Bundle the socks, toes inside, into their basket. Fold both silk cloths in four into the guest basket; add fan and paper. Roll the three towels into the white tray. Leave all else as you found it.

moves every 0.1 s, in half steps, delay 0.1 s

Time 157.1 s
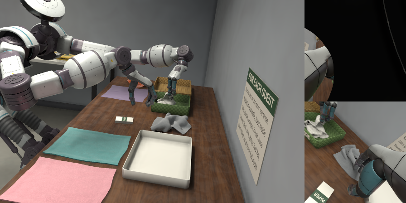C521 R499623575500600500599500517050t521523653i530593654m506593654e383599506 L544631652500600500538500592000t521448654i533433656m506444652e462599725

L486494508
L487498510
L486498508
L486500508
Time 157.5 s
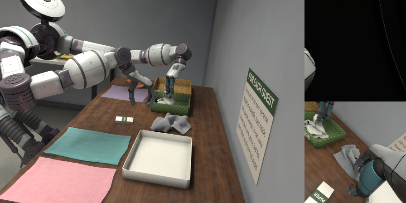C521 R499623575500600500599500517050t521523653i530593654m506593654e383599506 L541630654501600500540500592000t521448654i533433656m506444652e462601729

L486498508
L486498508
L486498508
L484502509
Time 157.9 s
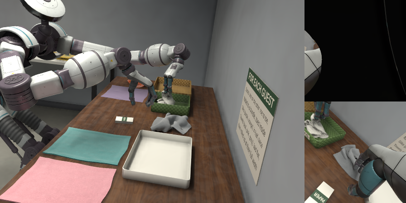C521 R499623575500600500599500517050t521523653i530593654m506593654e383599506 L538630656500600500540500592000t521448654i533433656m506444652e461603733

L484506509
L484510509
L484510509
L483510511
